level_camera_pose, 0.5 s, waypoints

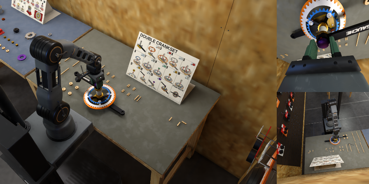R -235 1110 965, 0 100 0, -68 0 73, 38. Base. Camera 1273, 0 78 63, 100 0 0
R441777491500600500432500573038 B500500500

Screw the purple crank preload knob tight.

R441777491501600500441500581024
